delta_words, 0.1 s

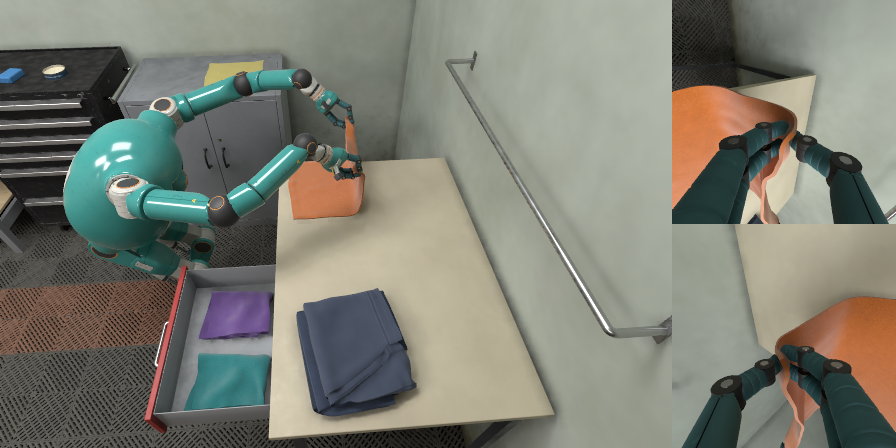R 68 817 988, 68 66 32, -68 73 -5, 0, tips 0 -7 146, 12 4 147, -12 4 147. L 47 813 1270, 73 66 -16, 68 -73 6, 0, tips 0 11 146, 12 -3 147, -12 -4 148. Base. Camera 1802, 0 74 67, 100 0 0

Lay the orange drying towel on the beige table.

R left 26 near 4 tipleft 1t500524486i500482490m500481490 L left 27 near 2 tipleft 1t500475486i500520489m500521488
